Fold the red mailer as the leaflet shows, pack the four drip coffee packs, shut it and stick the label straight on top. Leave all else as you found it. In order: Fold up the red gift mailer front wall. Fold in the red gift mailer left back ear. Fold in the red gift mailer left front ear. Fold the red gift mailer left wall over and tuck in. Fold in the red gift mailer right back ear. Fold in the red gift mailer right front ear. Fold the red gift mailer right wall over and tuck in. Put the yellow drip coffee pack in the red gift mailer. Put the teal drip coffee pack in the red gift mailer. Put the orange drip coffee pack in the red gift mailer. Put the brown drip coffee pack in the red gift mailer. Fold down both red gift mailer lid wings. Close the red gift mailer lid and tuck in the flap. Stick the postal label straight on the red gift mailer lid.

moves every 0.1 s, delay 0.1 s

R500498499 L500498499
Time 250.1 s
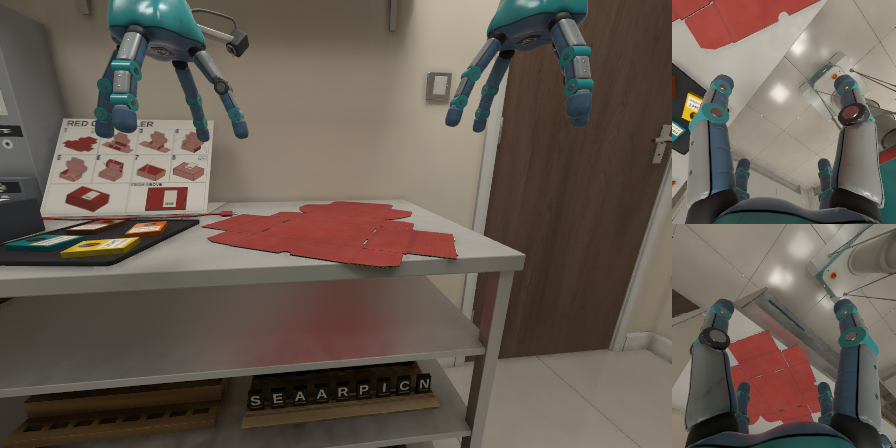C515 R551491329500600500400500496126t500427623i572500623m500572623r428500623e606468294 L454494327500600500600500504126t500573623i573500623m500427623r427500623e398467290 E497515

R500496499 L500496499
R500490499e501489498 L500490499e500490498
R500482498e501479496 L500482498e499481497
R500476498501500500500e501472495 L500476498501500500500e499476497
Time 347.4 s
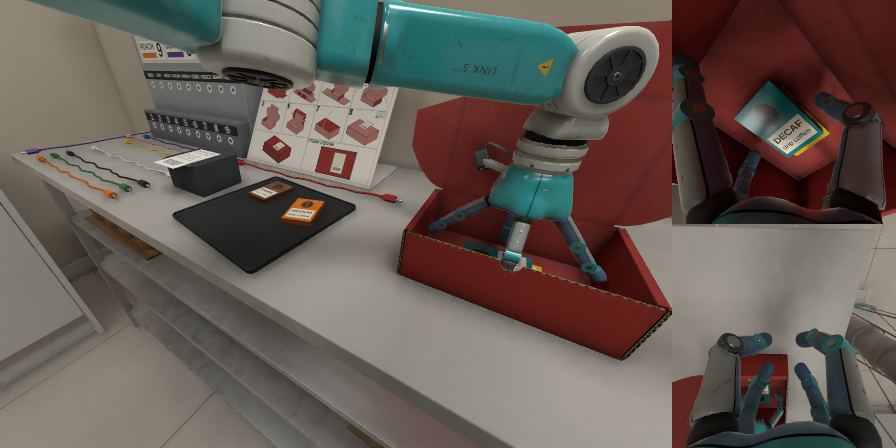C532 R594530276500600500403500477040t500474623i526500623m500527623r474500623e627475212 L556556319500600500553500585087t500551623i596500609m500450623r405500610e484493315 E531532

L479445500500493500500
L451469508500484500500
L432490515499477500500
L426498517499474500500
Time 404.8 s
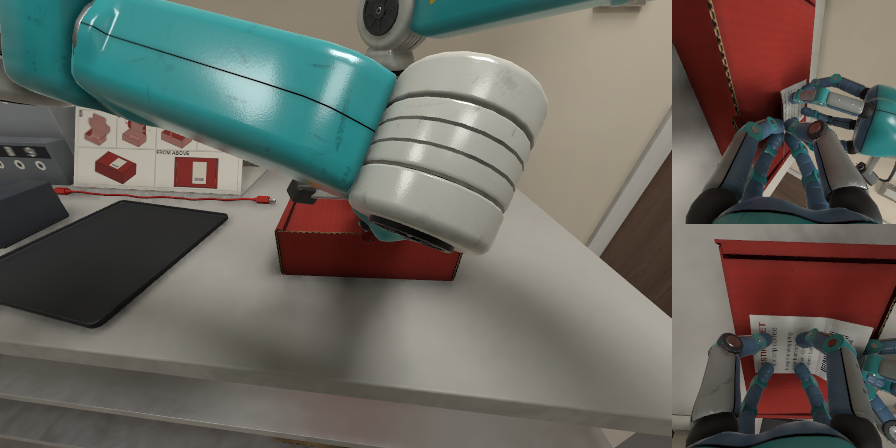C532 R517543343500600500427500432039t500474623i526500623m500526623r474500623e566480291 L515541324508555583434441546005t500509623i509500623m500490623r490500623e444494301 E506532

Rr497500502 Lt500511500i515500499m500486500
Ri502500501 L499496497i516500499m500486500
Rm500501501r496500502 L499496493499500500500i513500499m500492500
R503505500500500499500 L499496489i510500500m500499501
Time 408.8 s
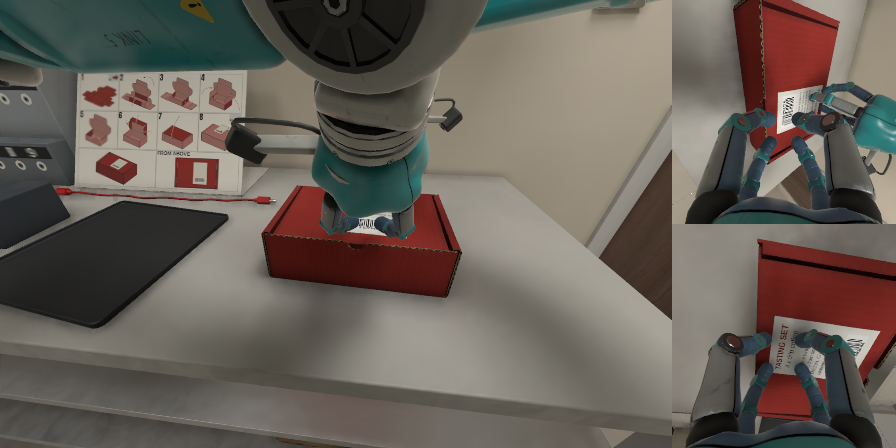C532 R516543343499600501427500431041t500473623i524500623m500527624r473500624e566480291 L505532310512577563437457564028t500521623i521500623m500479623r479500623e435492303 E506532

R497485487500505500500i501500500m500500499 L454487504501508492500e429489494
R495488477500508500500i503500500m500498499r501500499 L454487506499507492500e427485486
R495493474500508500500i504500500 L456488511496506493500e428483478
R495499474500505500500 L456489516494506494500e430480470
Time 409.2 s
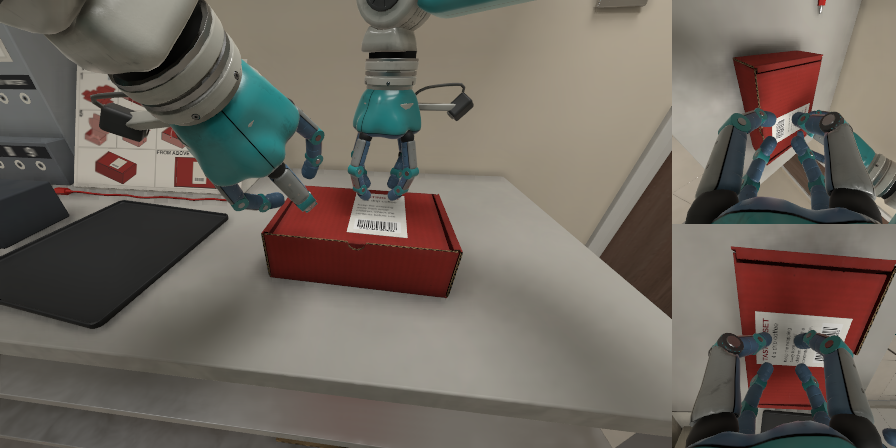C532 R515539336500600500422500438041t500473623i524500623m500528623r473500624e571477291 L485527312528574560440465572028t500521623i521500623m500479623r479500623e405487300 E506532

R496505475 L456490518493506495500e437476465
R497509479 L456489519493505494500e445473461
R498514488 L457489519492505494500e453471460
R499513496 L457489519492505494500e464473462
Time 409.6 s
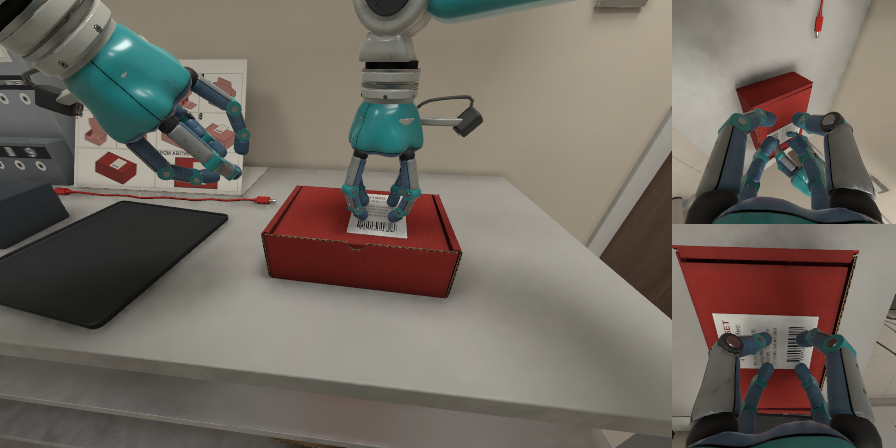C532 R514542327500600501420500440040t500473623i527500623m500527623r474500623e575478291 L466523320539577550444478580028t500521623i521500623m500479623r479500623e377476285 E506532

R500507499 L457488520492505494500e472475464
Rr499500500 L464490516494504495500
L482495508497502497500
Rr498500500 L496498502
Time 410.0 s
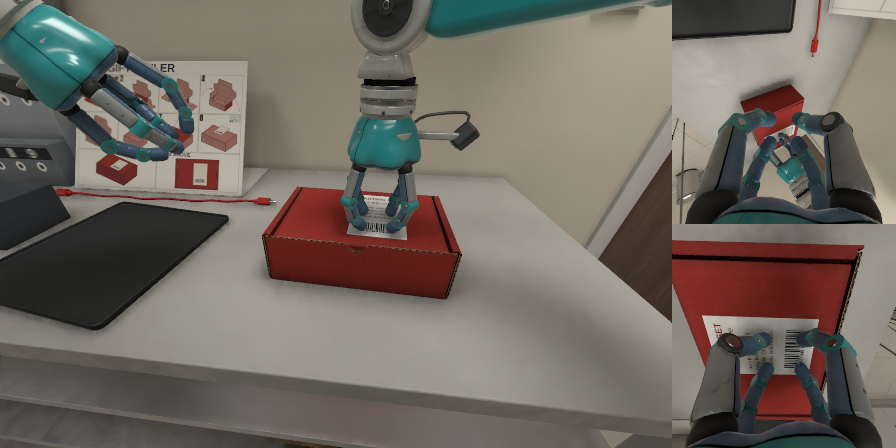C532 R513545327500600501420501440040t500473623i527500623m500527623r474500623e575480291 L450520328548578539448490585028t500521623i521500623m500479623r479500623e364467270 E506532

L500499500
Rr498500501
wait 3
Rr498500501
L501498498
hold
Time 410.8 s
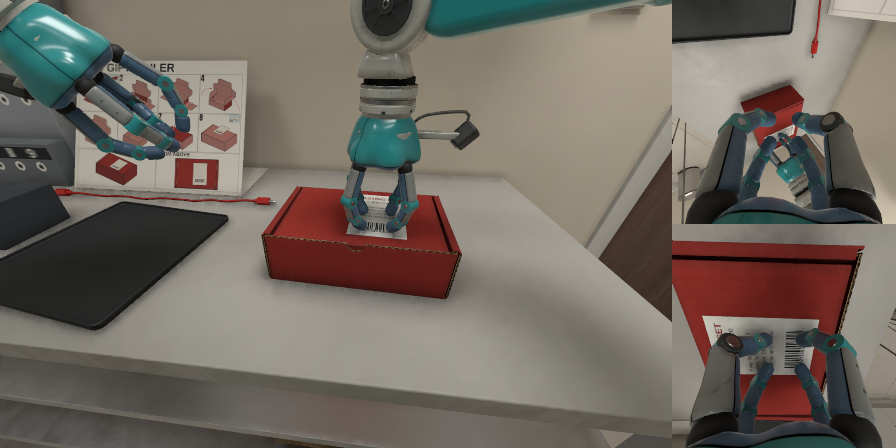C532 R513545327500600501420501440040t500474623i527500623m500527623r474500623e575480291 L450520328548578539448490585028t500521623i521500623m500479623r479500623e363466269 E506532

Rt500499501r497500502
hold
hold
R504481498500500501500
R510461497501500502500
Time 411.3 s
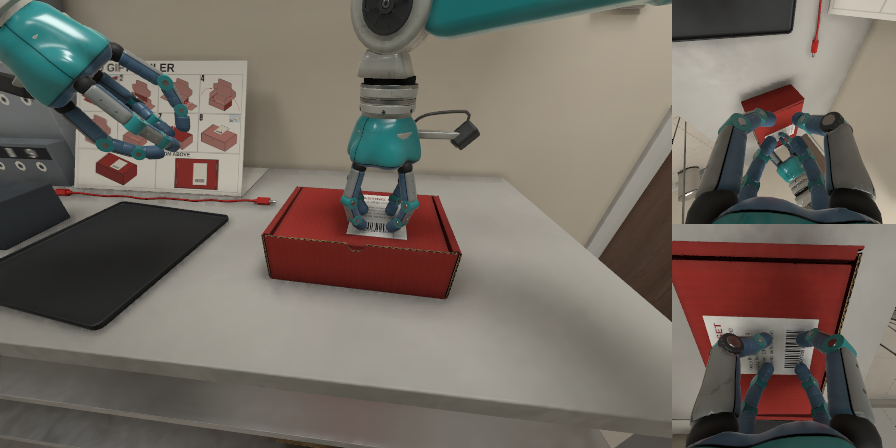C532 R514544326500600501420500440040t500473623i527500623m500527623r473500624e575480291 L450519328549578539448490585028t500521623i521500623m500479623r479500623e363466269 E506532

R525459494506499505500r500500499
R540469489510498507500r501500499
R548476487511498509500t500501499r502500499
R549479487511498509500 L500499499
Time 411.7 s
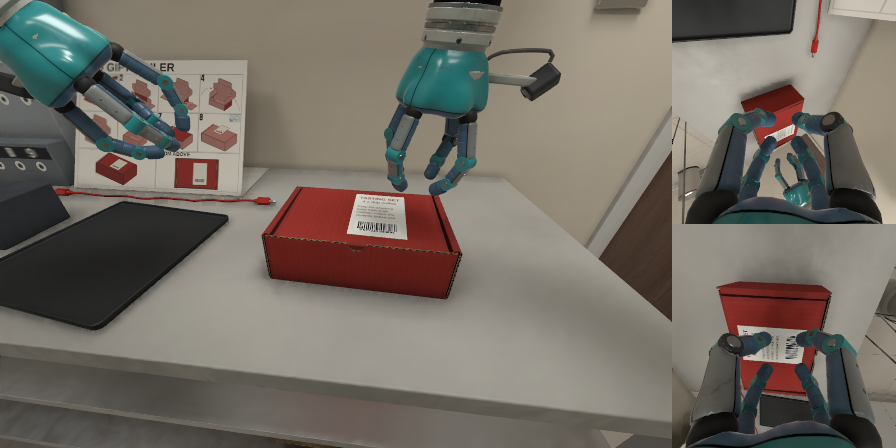C532 R526529323491599512421501439041t500473624i527500623m500527623r472500624e592472287 L450519328549578539448490585028t500521623i521500623m500479623r479500623e363466269 E506532

R548480487512498509500
R548480487512498509500
R549480487512498509500
R546482487511498509500
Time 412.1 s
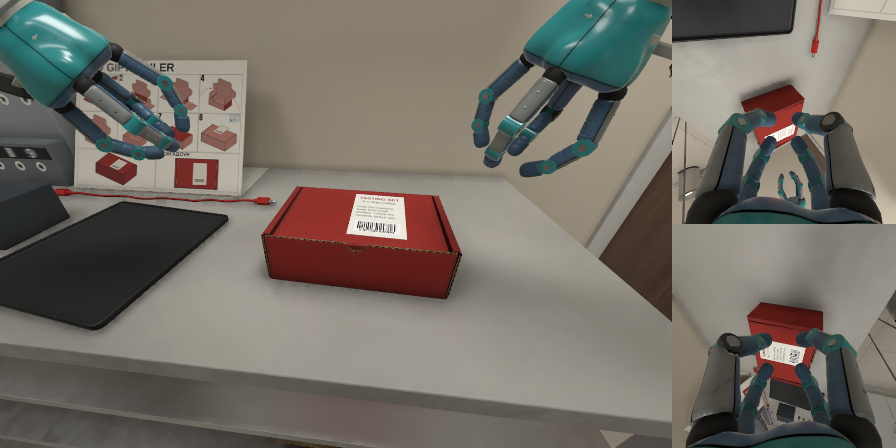C532 R548520318477593530422501437040t500474623i527500623m500527623r473500623e620469271 L450519327549578539448491585028t500521623i521500623m500479623r479500623e363466269 E506532

R528488492507499505500
hold
hold
hold
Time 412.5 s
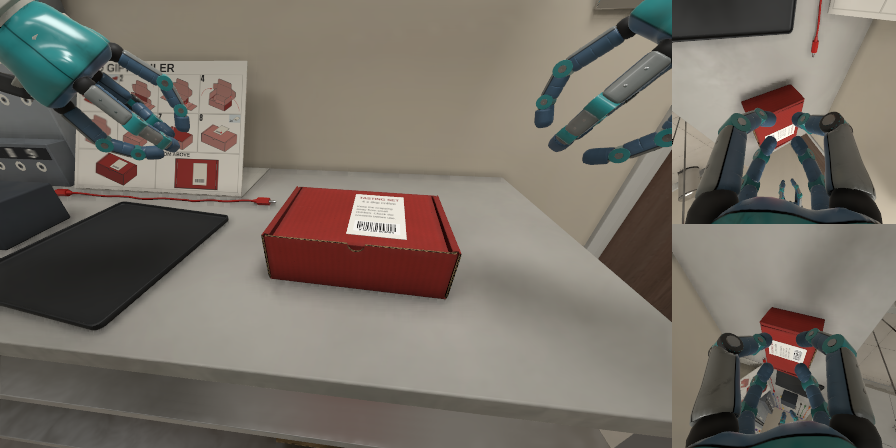C532 R557516316471588537423502436040t500474623i527500623m500527623r473500623e633467256 L450519327549578539448490585028t500521623i521500623m500479623r479500623e363466269 E506532

hold
hold
R500498498
hold
R500498498500500501500
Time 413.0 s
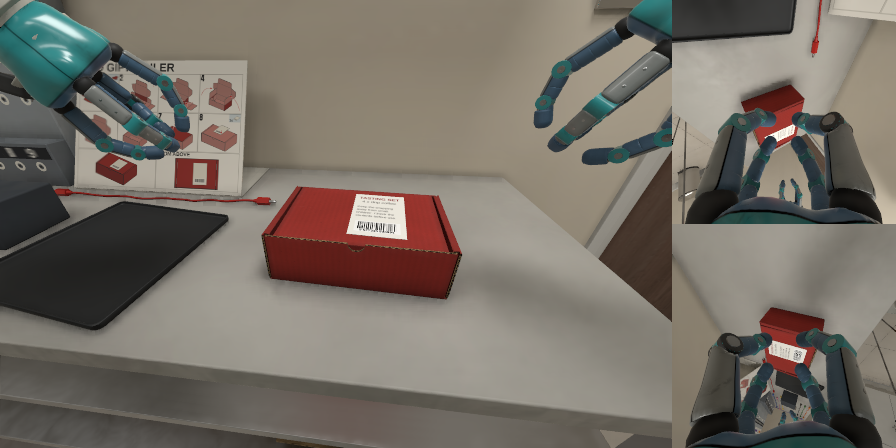C532 R557516316471588537423502436040t500474623i527500623m500527623r473500623e633467256 L450519327549578539448491585028t500521623i521500623m500479623r479500623e363466269 E506532

hold
hold
hold
hold
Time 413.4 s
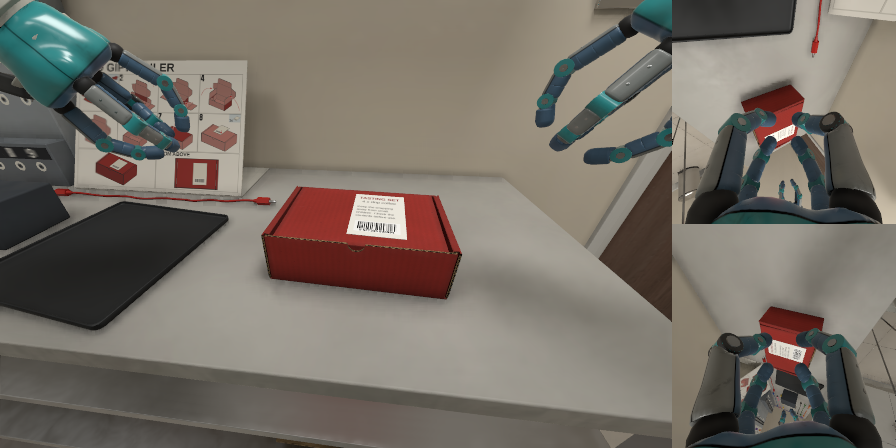C532 R557516315471588537423501436040t500474623i527500623m500527623r473500623e633467255 L450519327549578539448490585028t500521623i521500623m500479623r479500623e363466269 E506532

hold
hold
hold
hold
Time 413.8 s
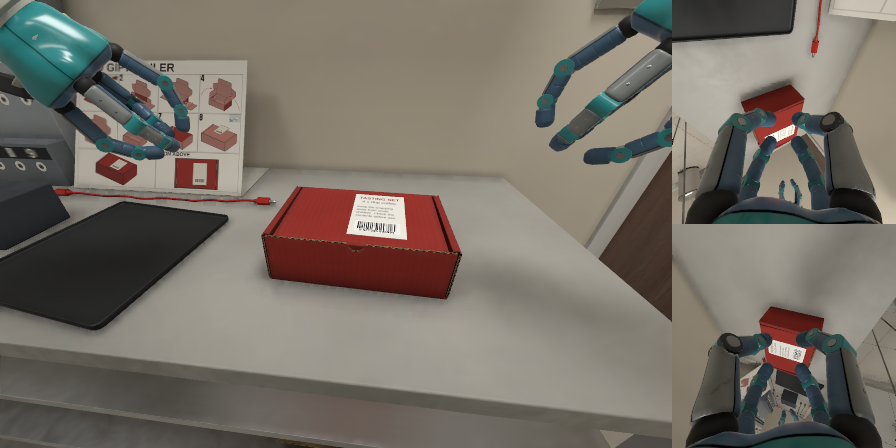C532 R557516315471588537423501436040t500474623i527500623m500527623r473500623e633467255 L450519327548578539448490585028t500521623i521500623m500479623r479500623e363466269 E506532

hold
hold
hold
hold
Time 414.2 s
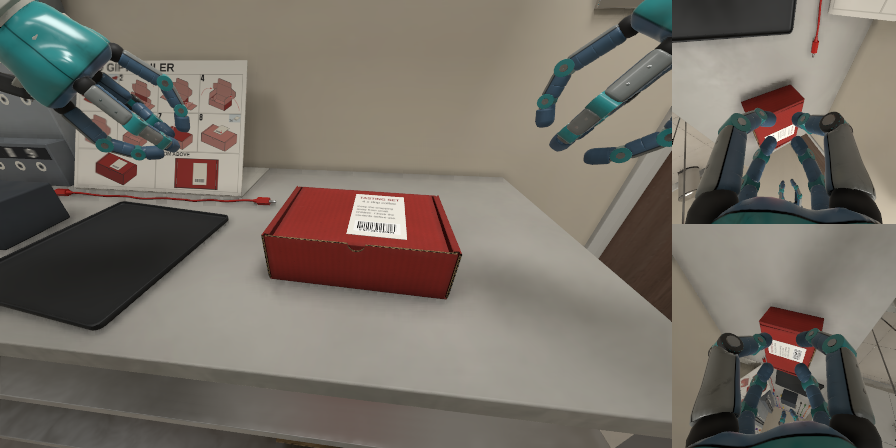C532 R557516315471588537423501436040t500474623i527500623m500527623r473500623e633467255 L450519327548578539448490585028t500521623i521500623m500479623r479500623e363466269 E506532

done
